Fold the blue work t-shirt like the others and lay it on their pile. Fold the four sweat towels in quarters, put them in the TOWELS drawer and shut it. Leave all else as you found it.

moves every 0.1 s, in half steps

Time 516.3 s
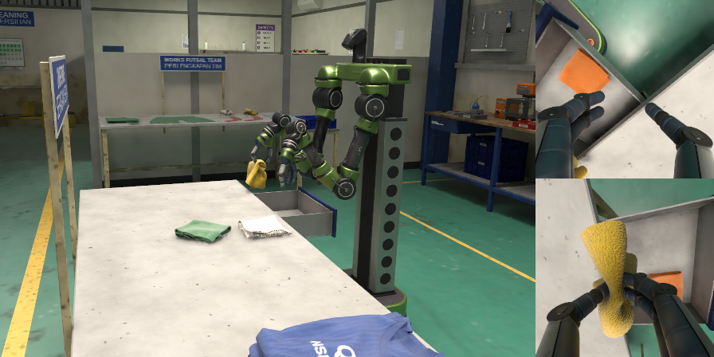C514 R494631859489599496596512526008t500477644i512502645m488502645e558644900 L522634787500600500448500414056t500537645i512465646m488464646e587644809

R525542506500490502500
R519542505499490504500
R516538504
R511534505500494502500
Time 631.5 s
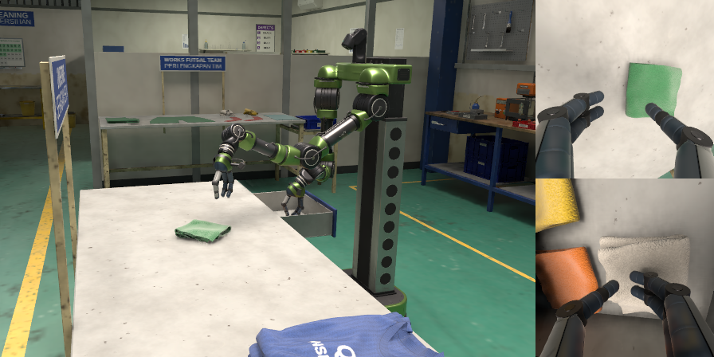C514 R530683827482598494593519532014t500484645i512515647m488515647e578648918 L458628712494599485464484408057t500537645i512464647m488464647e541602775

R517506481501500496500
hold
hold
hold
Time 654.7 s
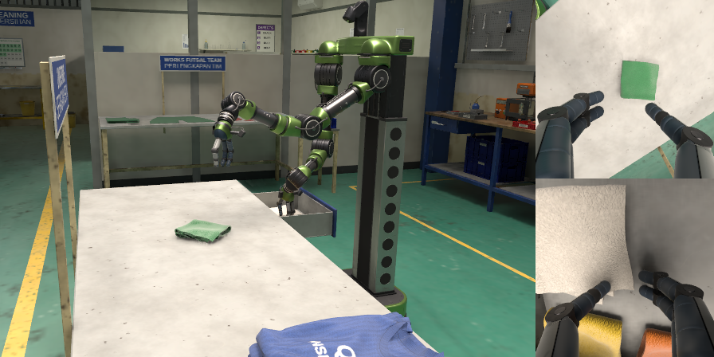C514 R522693853491599513553516417038t500472646i512527646m488527646e573617906 L458598712494599485464484408057t500537645i512464647m488464647e541572775

R501520502
R501516502
hold
hold
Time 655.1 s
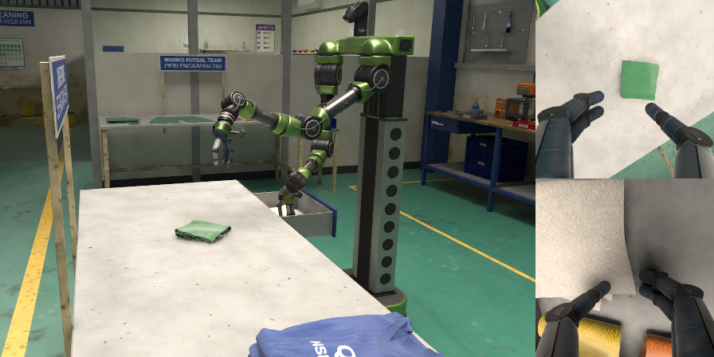C514 R522696853491599513553516417038t500472645i512527646m488527646e572617905 L458598712494599485464484408057t500537645i512464647m488464647e541572775

hold
R499502504t500504500i500497500m500496500
R499502506t500505500i500496500
R496502507m500496500
R498502510t500505500i500496500m500496500
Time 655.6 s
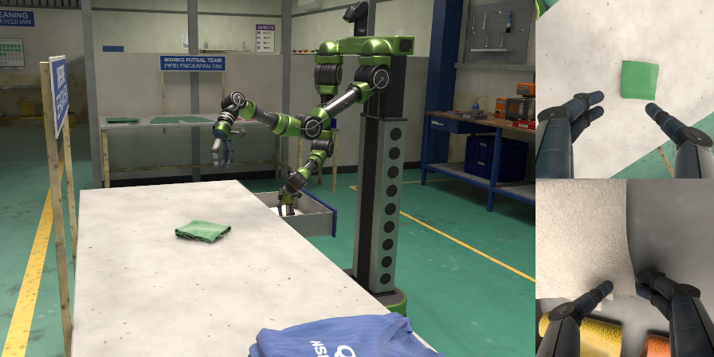C514 R522696853491599513553516417030t500476645i512523646m488523646e572617905 L458598712494599485464484408057t500537645i512464647m488464647e541572775

R498502510t500505500i500496500m500496500
R498502510t500504500i500496500m500496500
R496502509t500504500i500496500m500496500
R496502509t500504500i500496500m500495500
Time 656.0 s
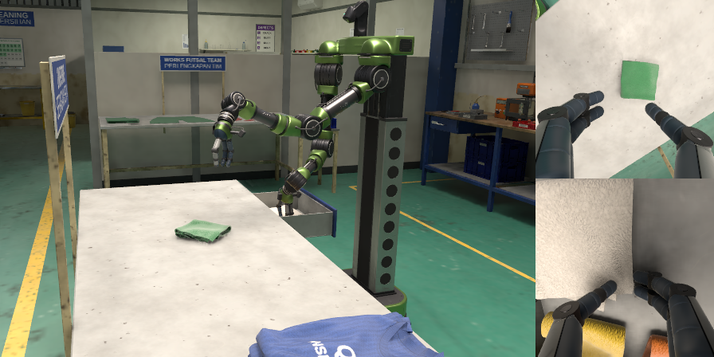C514 R521696854491599513553516417021t500481645i512519646m488520647e573617906 L458598712494599485464484408057t500537645i512464647m488464647e541572775

R496502509t500504500i500496500m500495500
R498502510t500504501i500496501m500495500
R498502508i500496501m500494500
Rt500504501i500495500m500495500
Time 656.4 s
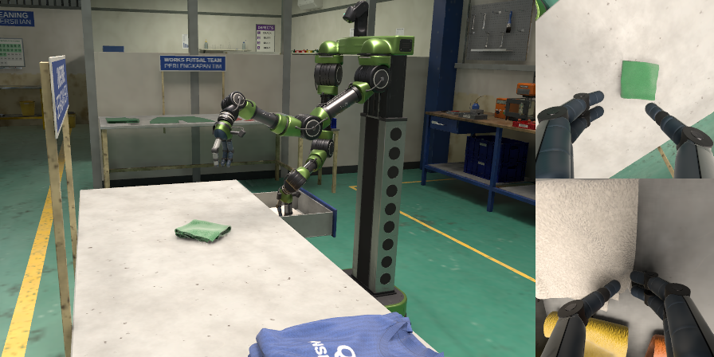C514 R521696855491599513553516417012t500486645i512515647m488515647e573617907 L458598712494599485464484408057t500537645i512464647m488464647e541572775

Rt500504501i500494500m500494500
Rt500505500i500494500m500494500
Rt500506500i500494500m500494500
Rt500506499i500493499m500494499
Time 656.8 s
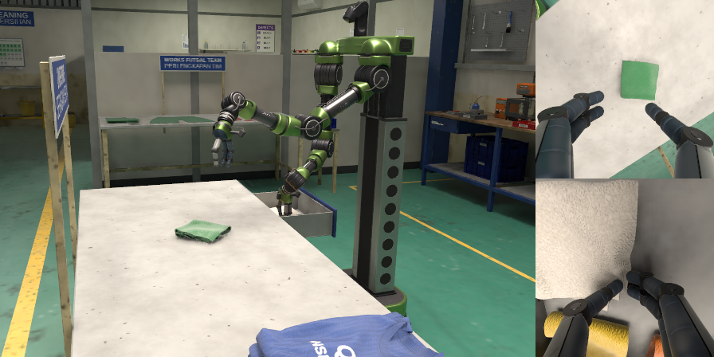C514 R520696855491599513553516417003t500490646i512510648m488509648e573617907 L458598712494599485464484408057t500537645i512464647m488464647e541572775

Rt500501499i500493499m500493499
Rt500500499i500492499m500493499
Ri500492499m500493499
Ri500497499m500498499
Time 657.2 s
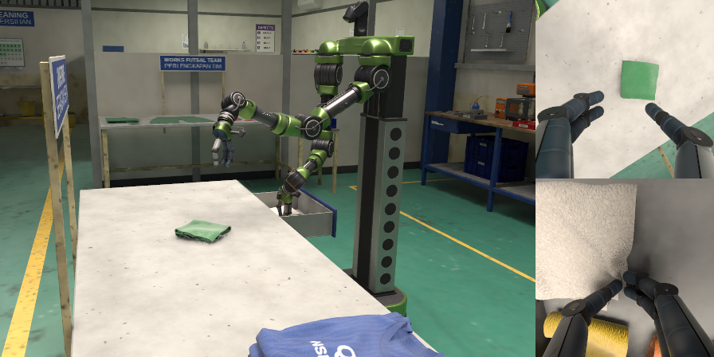C514 R521696855491599513553516417000t500488646i512506648m488505647e573617907 L458598712494599485464484408057t500537645i512464647m488464647e541572775

Rt500512495i500491495m500491496
Rt500522490i500484491m500485492
R501500504t500528484i500478487m500479488
R501494504t500526485i500478488
R499488506
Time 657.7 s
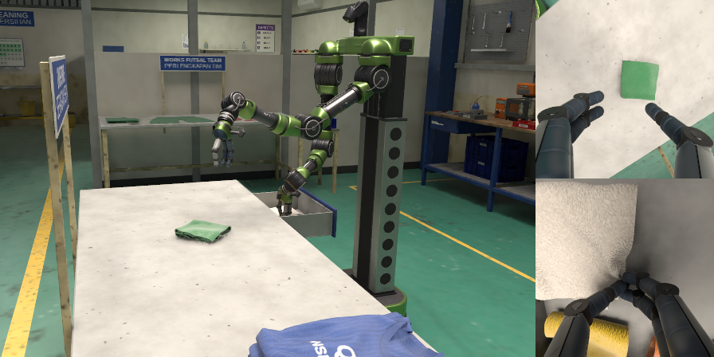C514 R520695856491599513553515417000t500493644i512506647m488498644e573617907 L458598712494599485464484408057t500537645i512464647m488464647e541572775

R499480506t500522487i500478488m500486492
R498476508
R499474506
R499476506
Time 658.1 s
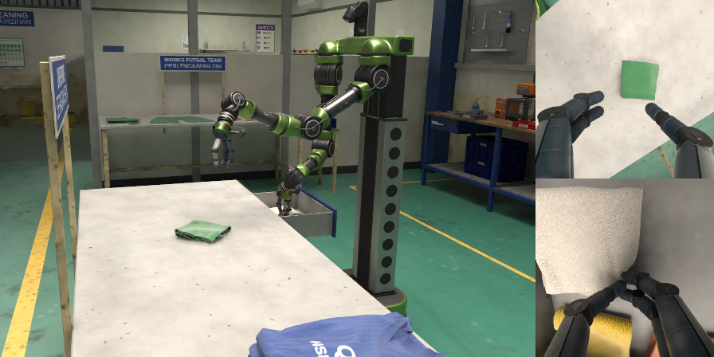C514 R520691856491599513553515417000t500494644i512506647m488498644e574617908 L458598712494599485464484408057t500537645i512464647m488464647e541572775

R499480506
R499484504
hold
hold
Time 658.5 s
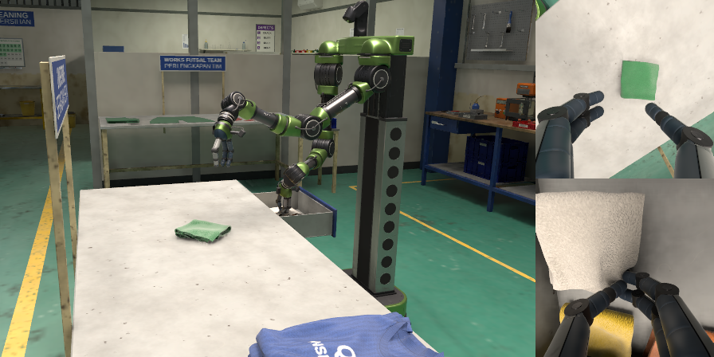C514 R520689857491599513553515417000t500494643i512506647m488498644e574617909 L458598712494599485464484408057t500537645i512464647m488464647e541572775

hold
hold
hold
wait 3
Ri500484491m500487492
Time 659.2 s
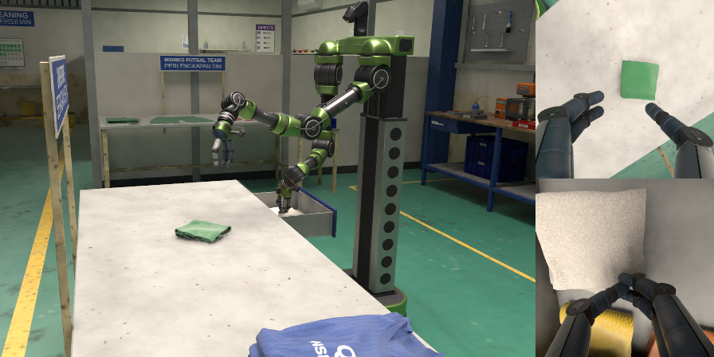C514 R520689857491599513553515417000t500498642i512500645m488498644e574617909 L458598712494599485464484408057t500537645i512464647m488464647e541572775

Rt500517490
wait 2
R502500500t500511493i500491494m500492495
R502500499t500494500i500508499m500509500
R505500495t500480503i500521501m500522502
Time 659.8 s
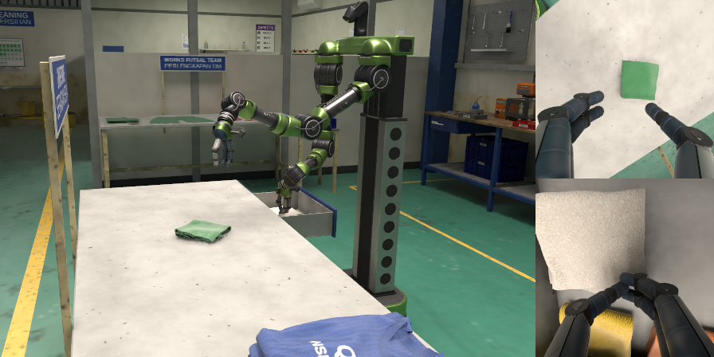C514 R520689857491599513553515417000t500496641i512503644m488502643e574617909 L458598712494599485464484408057t500537645i512464647m488464647e541572775

R505500495498500500500t500479504i500526502m500527503
R508500494t500478504m500523503
R508500494
R508500494499500498500
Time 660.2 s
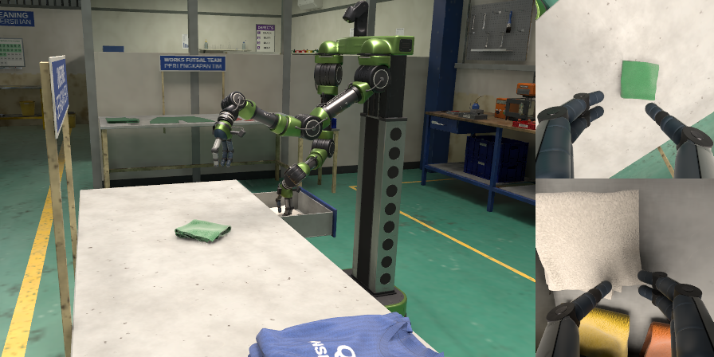C514 R521689855492599512553515417037t500472646i512526647m488527647e574617909 L458598712494599485464484408057t500537645i512464647m488464647e541572775

R508500494
R507500496
R508502494498500500500
R506502493
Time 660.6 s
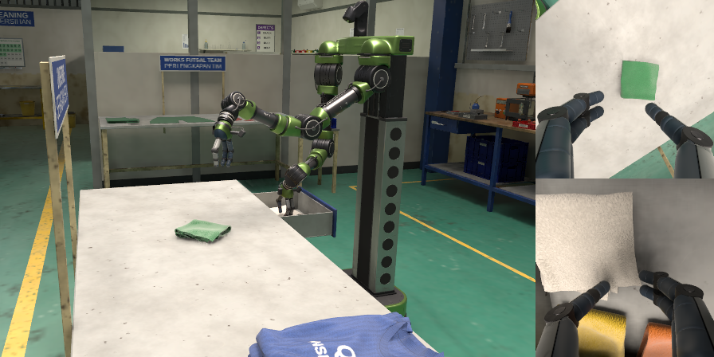C514 R522690854493599511554514417040t500471646i512527647m488528647e574617908 L458598712494599485464484408057t500537645i512464647m488464647e541572775

R506500493498500500500
R507500496
R507500496498500500500
hold
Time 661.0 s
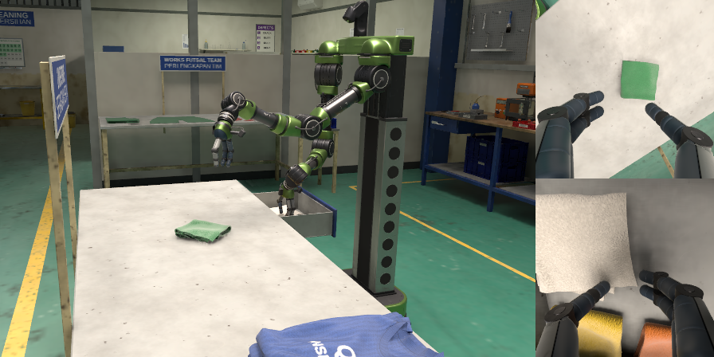C514 R523690853493599510554513417040t500471646i512527647m488528647e574617908 L458598712494599485464484408057t500537645i512464647m488464647e541572775

hold
hold
R502506500
R502514500
R501522502
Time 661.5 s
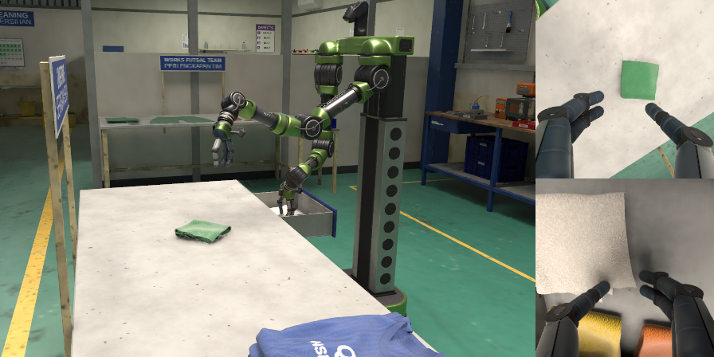C514 R523691852493599510554513416040t500471646i512527647m488528647e574617907 L458598712494599485464484408057t500537645i512464647m488464647e541572775

R500526502
R500526502
R502522500
R502514500
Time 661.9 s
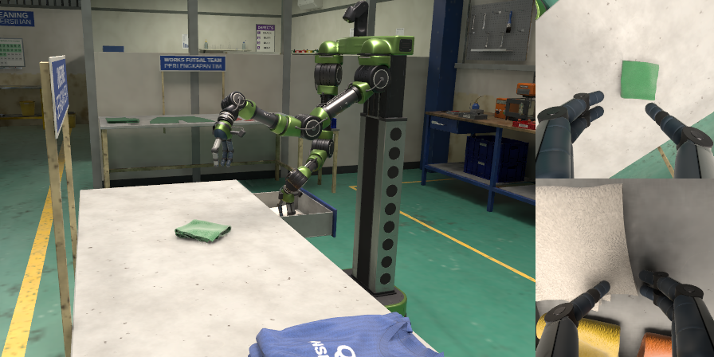C514 R523695852493599510553513416040t500471646i512527647m488528647e573617906 L458598712494599485464484408057t500537645i512464647m488464647e541572775

hold
hold
hold
R499504504t500505500i500495500m500495500
R496504507
